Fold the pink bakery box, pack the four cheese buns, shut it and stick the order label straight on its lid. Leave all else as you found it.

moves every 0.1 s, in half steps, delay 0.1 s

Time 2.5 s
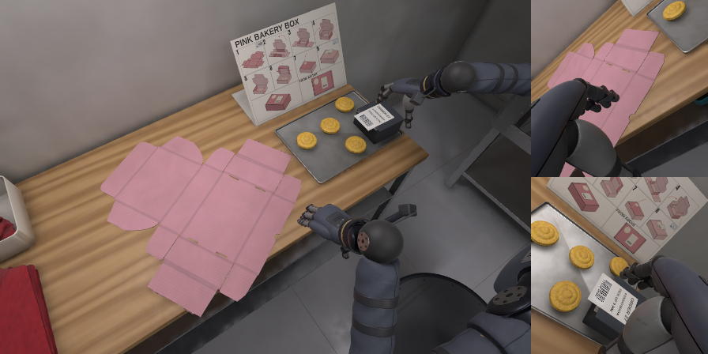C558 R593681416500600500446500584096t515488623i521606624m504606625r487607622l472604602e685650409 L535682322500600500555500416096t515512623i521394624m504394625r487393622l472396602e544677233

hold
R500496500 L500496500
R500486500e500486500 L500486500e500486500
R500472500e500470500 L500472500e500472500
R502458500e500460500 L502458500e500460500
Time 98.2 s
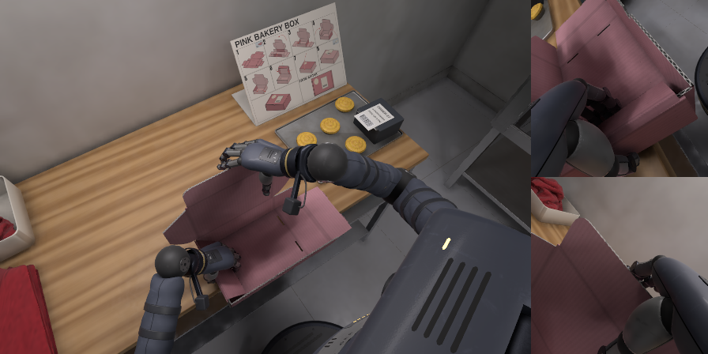C558 R487659347466593516416463540096t515488623i521607624m504606626r487607621l472604602e580677350 L469726312492600495415491449043t515482624i521425625m504423625r487424622l473424609e439693229

Li500505499r500502500
Lt501487498i500506499
L498502500t501487498m500501500r500503499l500502500
L498502498502500498500t501486498i500507499
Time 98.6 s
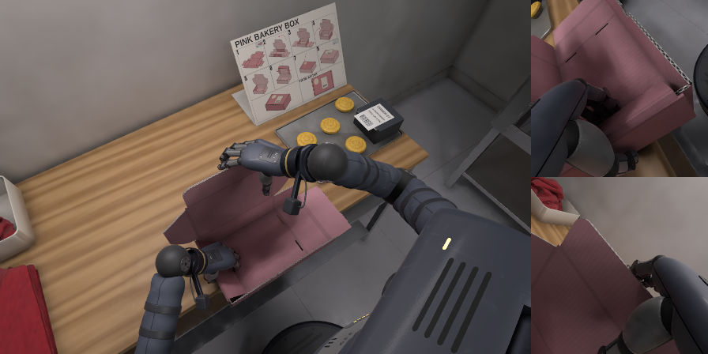C558 R487659347466593516416463540096t515488623i521606624m504606626r487607621l472604602e580677350 L468726312492600495415490449040t515480624i521425625m504425625r487424622l473423609e439693229

L496502498502498496500t501485497i500508499m500501500r500504499
L496500498504498492500t501485497m500501500
Ri500499501 L494498496506500488500t501485497i500509499l500503500
L494498496508500486500t501484497i500510499m500502500
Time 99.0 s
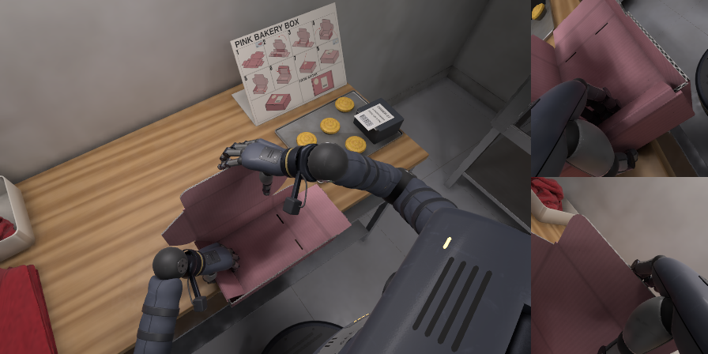C558 R487659347466593516416462540096t515488623i522607624m504606626r487607621l472604602e580677350 L468726311496600497414495448038t515478624i521424625m504426625r487424622l472424609e438693227

R500498500i499499501 L494498496511500482500t501483496i499512498
R504478510 L492500496513500480500t501480495i499513497m500504499r501505499
R509458524500502500500 L490502496513498482500t501479495i499514497l500503500
R531464533498508498500 L492502496511498482500
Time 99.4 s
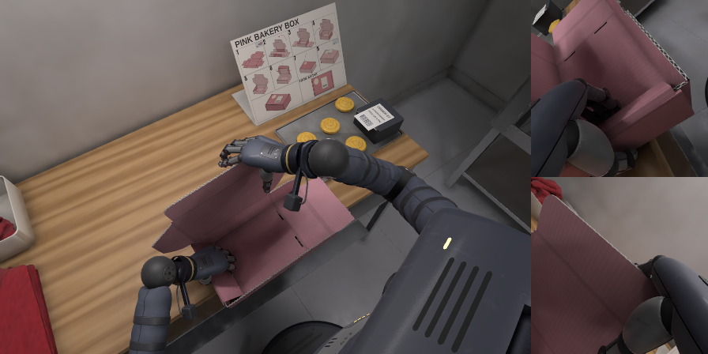C558 R488655349466593516417463540096t515488623i521604625m504606626r487607621l472604602e580674352 L466726310508600505415509448034t515476623i521426625m504428624r488425621l472424609e439693221

R557484536496514494500 L494502496508500484500t501479495i500514498r500505499l500504500
R579500538496520492500 L496502496506500488500
R591510541494524492500 L498504498504500490500t501478494i500516497m500503499r500505499l501504500
R589518545492524490500 L498504498502500494500
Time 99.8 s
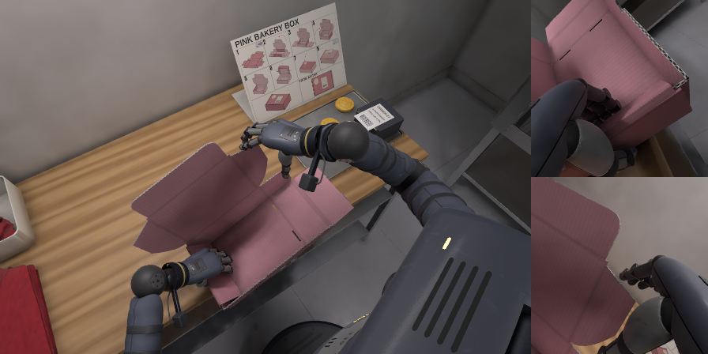C558 R503654358473595517421468553096t515488623i520604625m504606626r487607621l472604602e591672353 L466726310517598510416520449033t516475623i521426625m504428624r487425621l472425609e440694218

R583526548492524490500 Lt501476493i500517496m500504499r500506499l501504500
R572536558492524490500 L500504500t501474492
R564546566492524490500
R558550570492524490500
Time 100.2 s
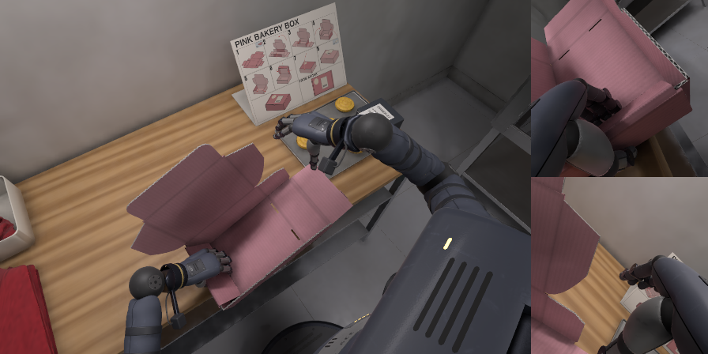C558 R520661370483597515430477568096t515488623i521604625m504606626r487607621l472604602e606672350 L466726310517598511416520449032t516475623i521427625m504429624r487426621l473426609e440694218

R554548568492524492500
R535532545494516494500
R512512516
hold
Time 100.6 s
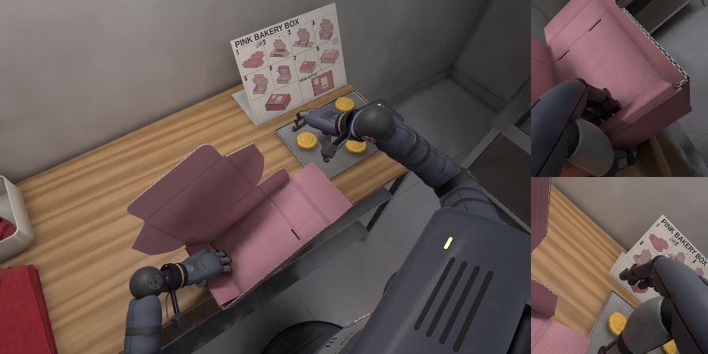C558 R528668379489599513438483576096t515488623i520604625m504606626r487607621l472604602e613673348 L466726310517598510416520449032t516475623i521427625m504429624r487426621l473426609e440694218

hold
hold
hold
hold
R498500498
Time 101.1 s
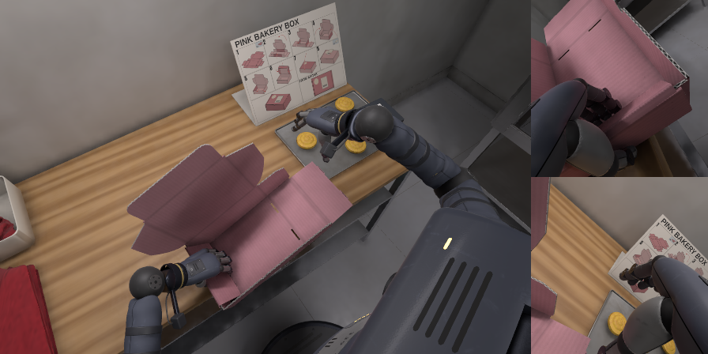C558 R528668379489599513438483576096t515488623i520604625m504606626r487607621l472604602e613673348 L466726310517598511416520449032t516475623i521427625m504429624r487426621l473426609e440694218

hold
R498500500
Lt500475492r501506499
Lt499479494i500514497m500502499r501505499
L508502504496500506500t500492499i500505500m500501500r500502500l500501500
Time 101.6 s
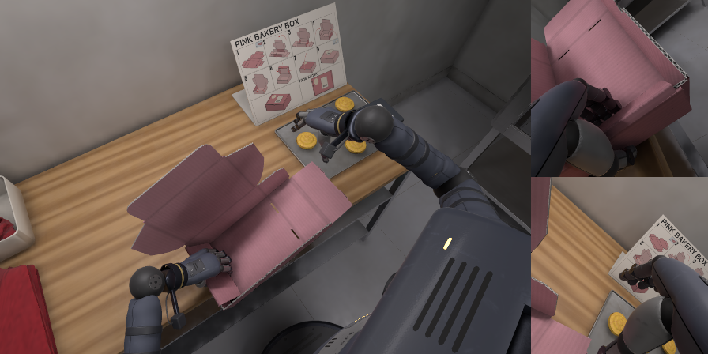C558 R527668379489599513437483576096t515488623i520604625m504606626r487607621l472604602e612673348 L466726310517598511416520449032t516475623i521427625m504429624r487427621l473426609e440694218

L516502508492500514500t500501500i500499500m500499500r500499500l500499500
L522500511489500520500t500502500i500498500m500498500r500498500l500498500
L522500511487500522500t500502500i500497500m500497500r500497500l500496500
L516502508485500522500t500501500i500498500m500497500r500497500
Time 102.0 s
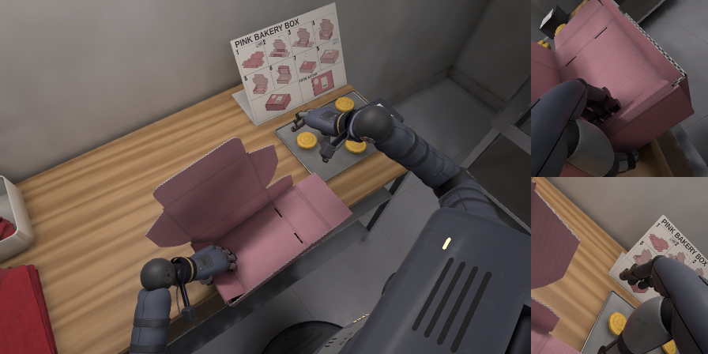C558 R527668379489599513438483576096t515488623i520604625m504606626r487607621l472604602e612673348 L469726312504600503415505448042t516481624i521422625m504426624r487423622l472423609e439694224

L508502506485500524500m500498500l500497500
L504502502492500516500t500497499
Lt500496499r500501500
Lm500501500
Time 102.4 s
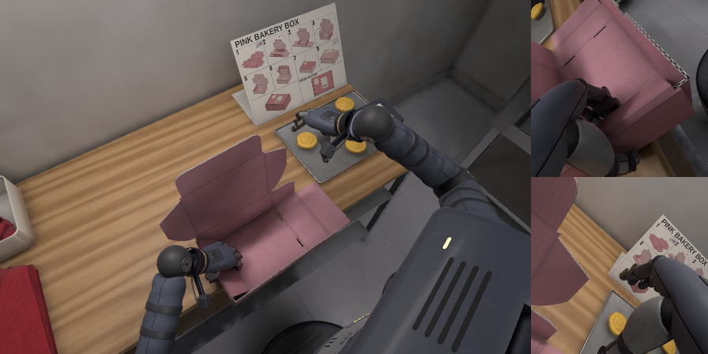C558 R527668379489599513437483576096t515488623i520604625m504606626r487607621l472604602e612673348 L470727312493600496415492448043t516481623i521421625m503425624r487422622l472420609e439693229

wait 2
Lt499497500
Ll501501500
L500500498
Li500501499
Lt500497499i500502499
hold
Ll500502500
Lt499502501i500499501m500503501r500505500l500501500
L498500498
L494498496m500504501r500502500
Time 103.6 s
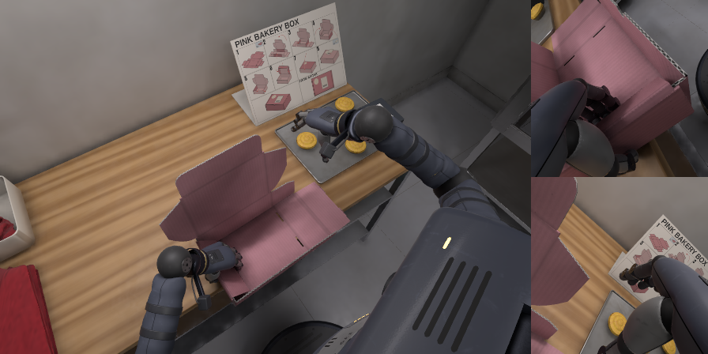C558 R527668379489599513438483576096t515488623i520604625m504606626r487607621l472604602e612673348 L470727312493600496415492448042t515481624i521421625m504427625r487424622l472421609e439693228

L494498496500500498500t500501500m500505500r500499500
L496498496502500496500m500505500
L494498498504500492500t500496500i500502500m501501500r501502499l500501500
L494498498508500488500t501483497i500509499m501503499
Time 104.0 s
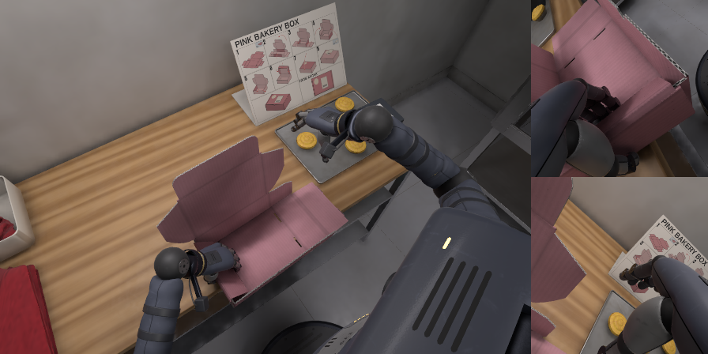C558 R527668379489599513437483576096t515488623i520604625m504606626r487607621l472604602e612673348 L469726311495600497415494448043t515483624i521420625m503430626r487424622l473421609e438693226

L492498496511500482500t502471493i499514498m501506498r501504499l500502500e507508476
L492498494511500480500t503467491i499516497m500508497l500503500
L492498494513500480500i499517497m500510497r500505499l500503500
L492500494513500480500t502474492i500518497m500511497r500505499l500504500
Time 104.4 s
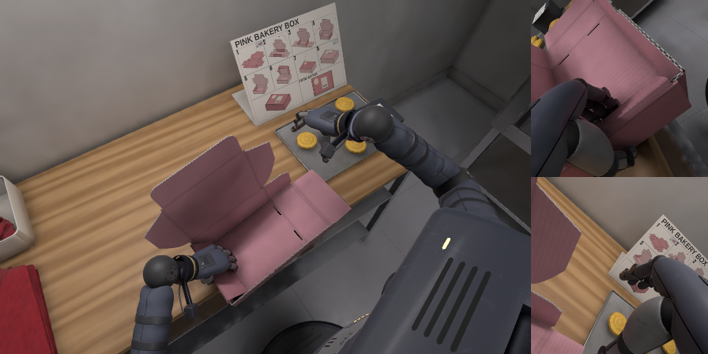C558 R527668379489599513437483576096t515488623i520604625m504606626r487607621l472604602e612673348 L467726310508600504415509448032t516475623i520424625m504432625r488426621l472422609e439694221

L492502494511500482500m500510497r500505499
L492502496508500484500i500516497
L492502496506500488500t502473491m500508497l501503500
L494502498504500492500
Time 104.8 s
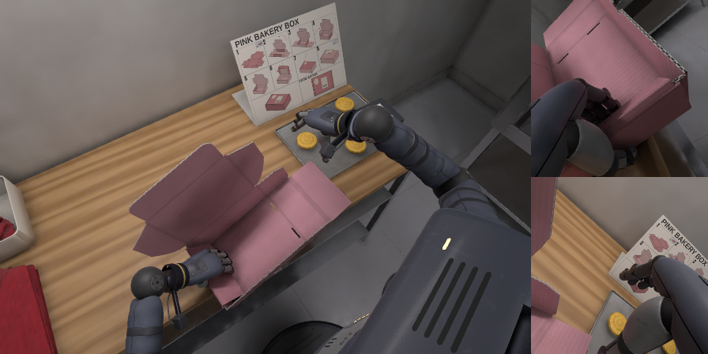C558 R527668379489599513438483576096t515488623i520604625m504606626r487607621l472604602e612673348 L466726310519598511417522449030t515475624i521426625m504434625r488427621l472424609e440695218

hold
L498500500
hold
hold
L508500504494500510500t501485497i500508499m500504499r500502500l500502500
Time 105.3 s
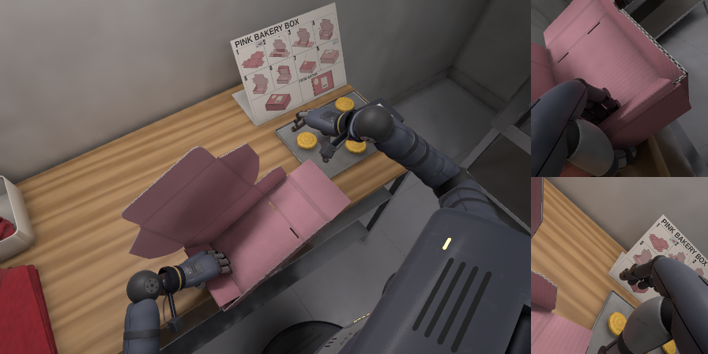C558 R527668379489599513437483576096t515488623i521604625m504606626r487607621l472604602e612673348 L466726309522597513417525450030t515475623i520426625m504434625r488427621l473424609e441695217

L518500511487500522500t500499500i500501500m500501500r500501500l500501500
L522500513483500526500t500501500i500499500m500499500r500499500l500498500
L520498511483500526500t500502500i500497500m500498500r500497500l500497500
L514500506485500526500t500501500i500497500m500497500r500496500l501496500
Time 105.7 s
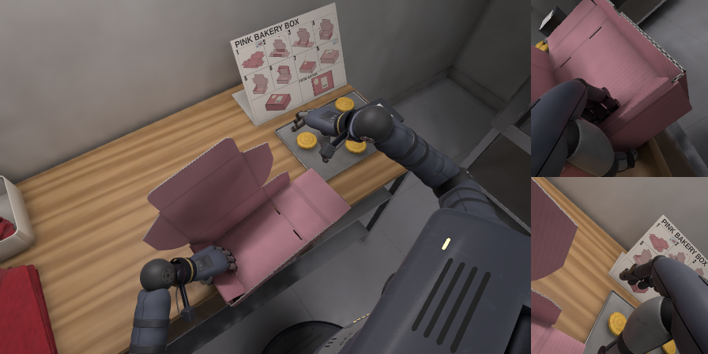C558 R527668379489599513438483576096t515488623i520604625m504606626r487607621l472604602e612673348 L469726311504600502415504448038t515480624i520423625m503431626r487426621l472422609e439694224

L508502504485500524500r500497500
L502500502492500514500t500498499m500499499l501497500
Lt500498499l500498500
L500500500500500500500t499498499r500501500
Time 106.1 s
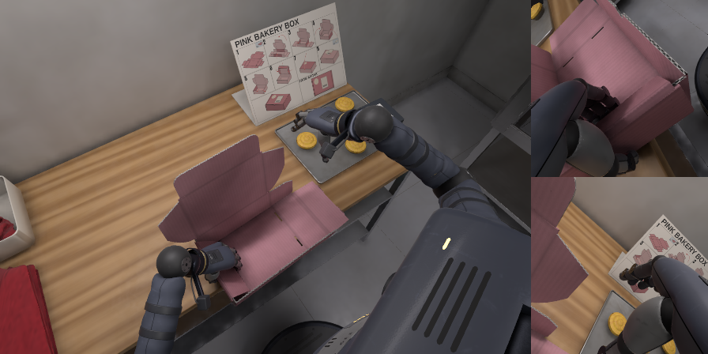C558 R527668379489599513437483576096t515488623i520604625m504606626r487607621l472604602e612673348 L469726312493600496415491448041t515481624i520420625m503428625r487423621l473418609e438693229

hold
Lt500496500i501502500m501501500r500504500l500505500
L498500498t502485498i500508499m501504499r500506500l500509500
L496500496t503474494i500515498m501507498l500506501
L494498496500500498500t503471492i500516498m500508498l500502500
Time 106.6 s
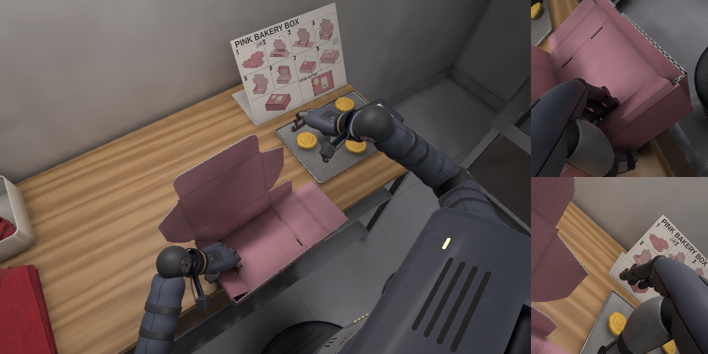C558 R527668379489599513437483576096t515488623i520604625m504606626r487607621l472604602e612673348 L469727311492600495415491448034t516476623i521423625m504431624r487427622l473423609e438693228

L496498498502500496500t502473492i500516498m500509498r501505499l500502500
L496498498506500492500t501474492i500517497r501506499l500501500
L494498496508500488500l500502500
L492496496510500484500t501474491l501502500
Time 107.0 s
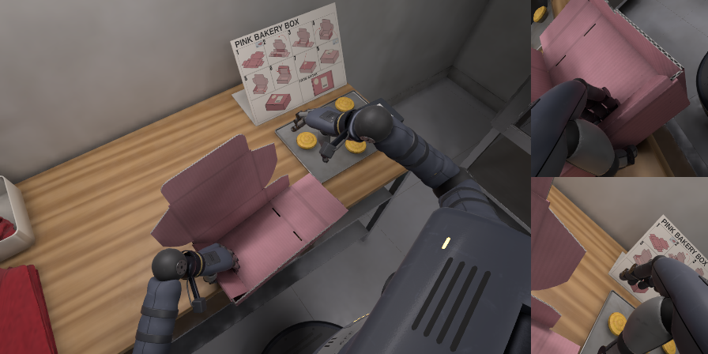C558 R527668379489599513437483576096t515488623i520604625m504606626r487607621l472604602e612673348 L468726311498600499414497448031t516474624i521425625m504433625r488428622l473423609e438693226

L492498496511500482500
L492498496513500480500
L492500494513500480500
L492502494511500480500
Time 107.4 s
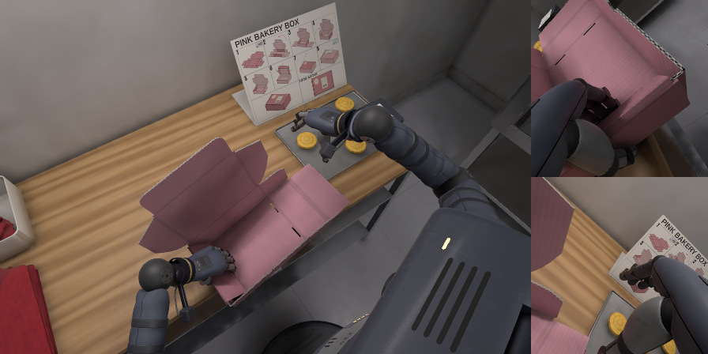C558 R527668379489599513437483576096t515488623i520604625m504606626r487607621l472604602e612673348 L467726310510599506415511449030t516474623i521425625m504433625r488428622l473424609e438693221

L492502494511500482500
L494502496508500486500
L496502498504500490500
L498502500
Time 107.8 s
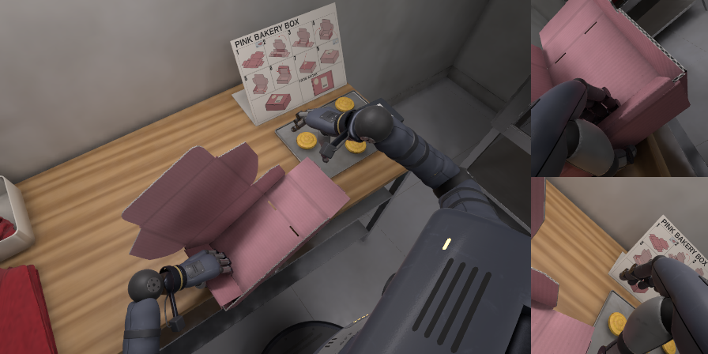C558 R527668379489599513437483576096t515488623i520604625m504606626r487607621l472604602e612673348 L466726309521597513417524450030t515474623i521425625m504433625r488428622l473423609e439694217

L500502500500500498500
hold
hold
L508500506492500510500t501481494i500511498m500505498
L518500511485500520500t500493499i500504500m500502500r500501500l500501500
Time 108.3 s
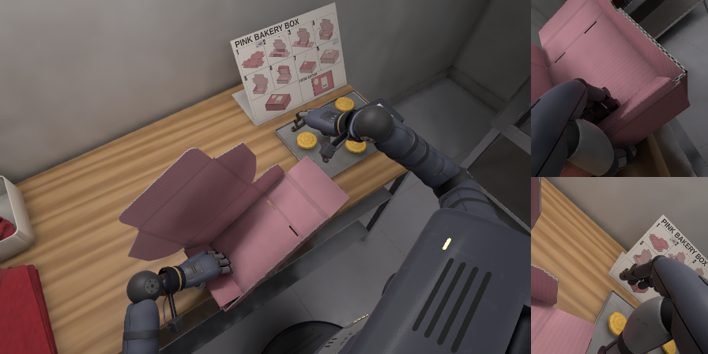C558 R527668379489599513437483576096t515488623i520604625m504606626r487607621l472604602e612673348 L466726309521597514417525450029t515474623i521425624m504433625r488428622l473423609e440694216

L522500513483500524500t500501500i500499500m500499500r500499500l500499500
L518500511485500526500t500502500i500497500m500498500r500497500l500497500
L512500508485500526500t500502500i500497500m500497500r500496500
L508502504485500524500t500501500i500498500m500497500l500497500
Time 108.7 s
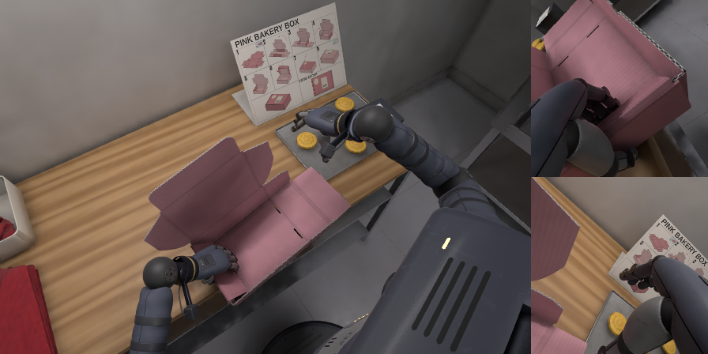C558 R527668379489599513438483576096t515488623i520604625m504606626r487607621l472604602e612673348 L469726311501600501415502448038t515479624i521422625m504430625r488425622l473421609e438693226

L504500502490500514500l500498500
Lt500497499r500499500l500498500
L500500500500500500500
Lt500497499
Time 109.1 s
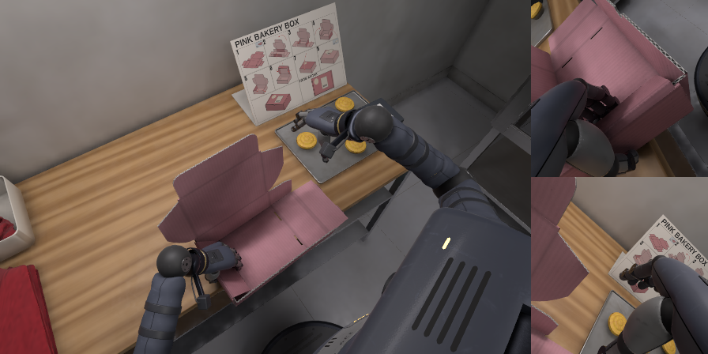C558 R527668379489599513437483576096t515488623i520604625m504606626r487607621l472604602e612673348 L469727312493600495415491448041t515480623i521420625m504428625r488423622l473418609e438692229

Lt500501501i500500501m500504500r500505499l500501500
L498500498t500502501m500505500r500506499
L496500498m500502500
L494498496502500498500t500488498i500506499r500501500l499502500
L494498496502500496500t501476494i500512498m500503498r500501500
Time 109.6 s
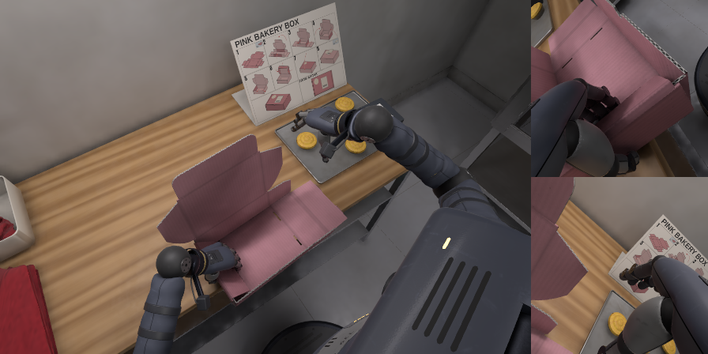C558 R527668379489599513438483576096t515488623i521604625m504606626r487607621l472604602e612673348 L469727311493600496415492448042t515482624i521419626m504430625r488426622l473419609e437692228

L494498496504500494500t502468490i500516497m500506497r500503500l500503500
L494498498506500490500t502472491m500507497r500504499l500503500
L494498496510500484500t502474492i500517498m501509498r500506499l500503500
L494496496513500480500l500504501
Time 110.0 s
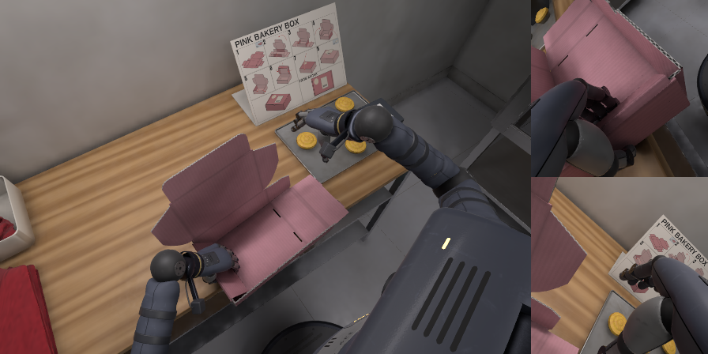C558 R527668379489599513437483576096t515488623i520604625m504606626r487607621l472604602e612673348 L468726311499600499414499448031t516474623i521423624m504432624r487427622l472421609e437692224

L492498494513500480500
L490500496513500480500t502473491i499514498r501505499l500503500
L490502496511500480500m500506498l500501500
L492502494509500482500
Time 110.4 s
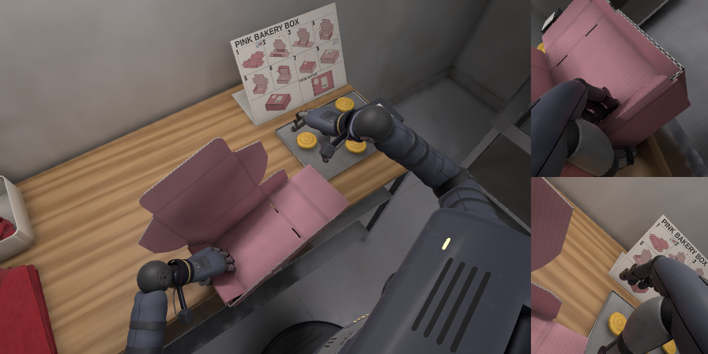C558 R527668379489599513437483576096t515488623i520604625m504606626r487607621l472604602e612673348 L467726310514599508415516449030t515474623i521425625m504433624r488428622l472423609e438693219

L494500496508500488500
L496502498506500492500
L498502498
hold
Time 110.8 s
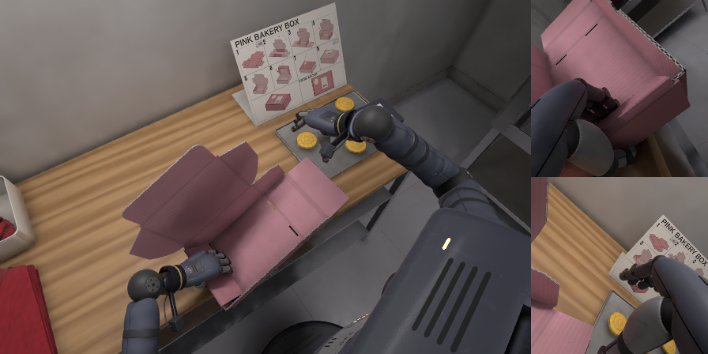C558 R527668379489599513437483576096t515488623i520604625m504606626r487607621l472604602e612673348 L466726310521597513417525450030t515474623i520425625m504433624r488428622l472422609e439693216

L500500500500500498500
hold
hold
L510500504494500510500t502480494i500511499m500504499r500503499
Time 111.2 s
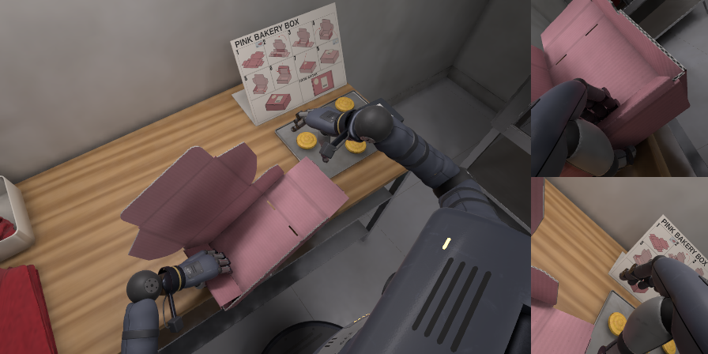C558 R527668379489599513437483576096t515488623i520604625m504606626r487607621l472604602e612673348 L466726310522597513417526450030t515474623i520425625m504433624r488428622l472422609e439694216

L518498511487500522500t501493499i500504500m500502500r500501500l500501500
L522498513483500526500t500501500i500499500m500499500r500499500l500499500
L520498511483500526500t500502500i500498500m500498500r500498500l500497500
L514500508485500526500t499502500i500497500m500497500r500496500l500496500
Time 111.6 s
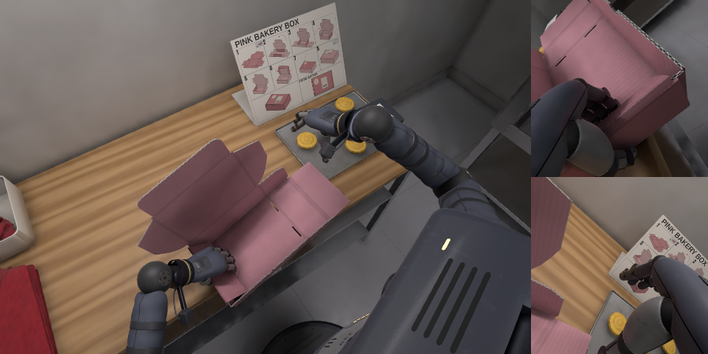C558 R527668379489599513438483576096t515488623i520604625m504606626r487607621l472604602e612673348 L469726311507600504415508448035t515477624i520423625m504432625r488427622l472421609e437693224

L506502504485500524500t499500500i500498500m500497500l500496500
L502502502492500514500
Lt500497499m500499499
hold
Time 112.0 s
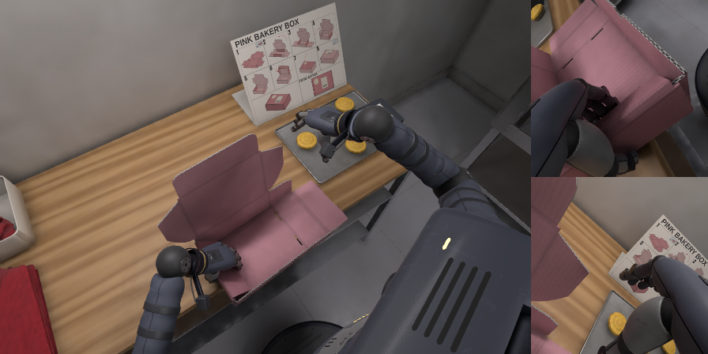C558 R527668379489599513437483576096t515488623i520604625m504606626r487607621l472604602e612673348 L469727312493600495415491449042t515480624i520419625m504428625r488424622l472417609e437692229

L500500500500500500500
Lt500501501m500503501r500505500l500504500
L498500498t500502501l500505500
L496500496m500504501r500502500l500499500
L494498496m501500500r500501500l501500500
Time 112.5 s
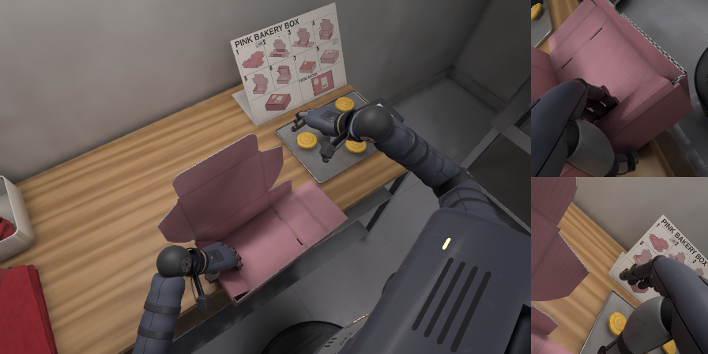C558 R527668379489599513438483576096t515488623i520604625m504606626r487607621l472604602e612673348 L469727311493600495415492449042t515482624i520420625m504430625r488427622l472420609e437692228

L494498498502500498500t501488498i500506500m500502499r500502499l500501500
L494498498504500492500t502476495i500512499m500505498r500504499l500501500
L494498496506498488500t503468491i500516498m500508497r500505499l500501500
L494496496510498484500t502472491m500508497r500505499l500502500e507506474
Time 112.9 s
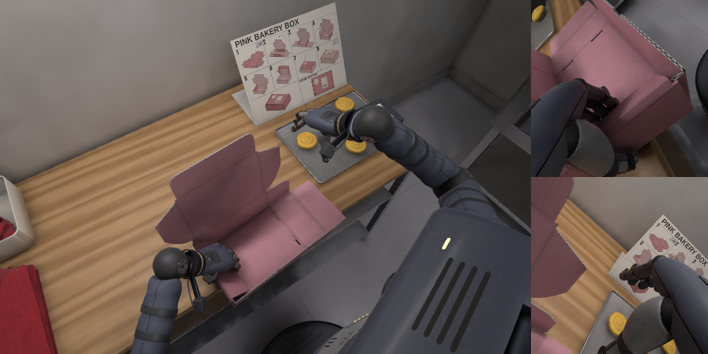C558 R527668379489599513437483576096t515488623i520604625m504606626r487607621l472604602e612673348 L468726311497600497414496448034t516476624i520422625m504431625r487427622l473419609e436692226

L494498496513500482500t502474491i500517497m500510497r501506499l500502500
L492500494513500480500i500517497
L490500494513500480500r501506499l500502500
L492500496511500480500m501508498
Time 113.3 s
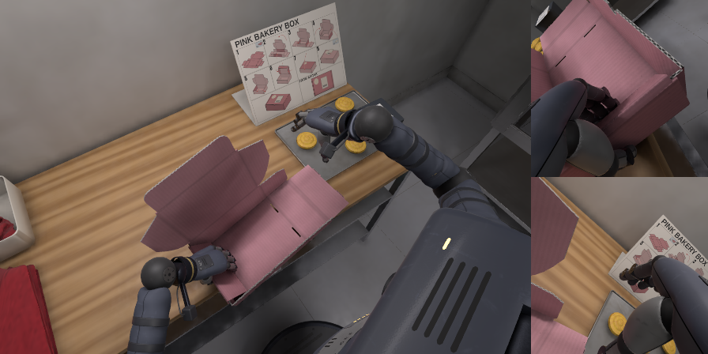C558 R527668379489599513437483576096t515488623i520604625m504606626r487607621l472604602e612673348 L467726310508600505415509448030t516474623i520424624m504433624r488429622l473421609e438693221

L492502496511500482500
L494502496508500488500
L496502496504500492500
L498500498502500494500i500514498r500506499l500502500
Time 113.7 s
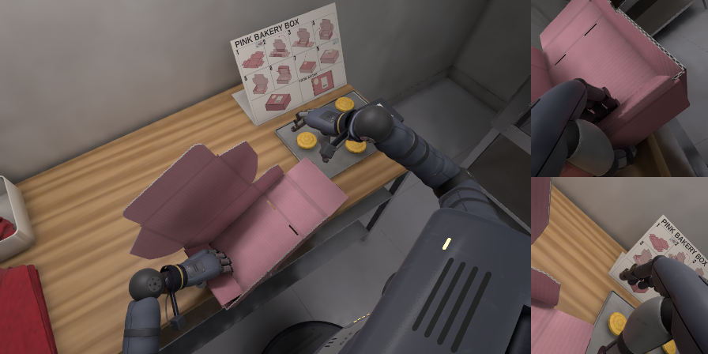C558 R527668379489599513437483576096t515488623i520604625m504606626r487607621l472604602e612673348 L466726310520597513417524450030t515474623i521425624m504434624r488429622l473421609e439693216

hold
hold
L510500504494500510500t502480494i500511498m500506498r500504499
L518500511487500522500t500493499i500504500m500502500r500501500l500501500
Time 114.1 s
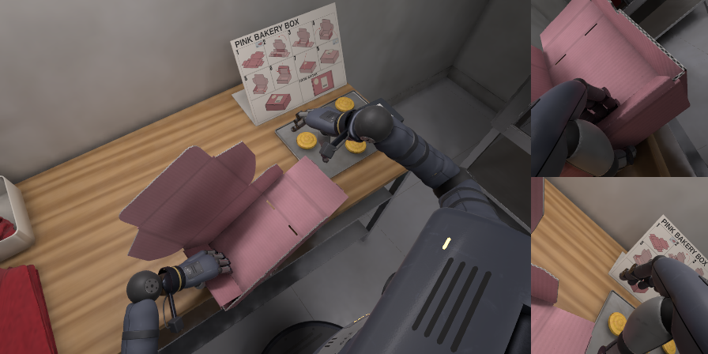C558 R527668379489599513437483576096t515488623i520604625m504606626r487607621l472604602e612673348 L466726309521597513417525450030t515474623i521425624m504434624r488430622l473422609e439693217

L520498513483500526500t500501500i500499500m500499500r500499500l500499500
L518498511483500526500t500502500i500497500m500498500r500497500l500497500
L514500508483500526500t500502500i500497500m500497500r500497500
L508502504485500524500i500498500m500497500r500497500l500497500
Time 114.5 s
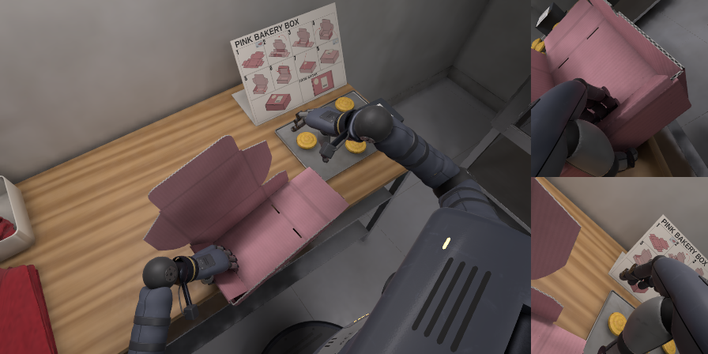C558 R527668379489599513438483576096t515488623i520604625m504606626r487607621l472604602e612673348 L469726311504600502415505448037t515479624i520422625m504431625r487427622l473421609e437692223

L504502502492500514500t500498499l500498500
Ll500497500
Lt499498499l500498500
Ll500499500
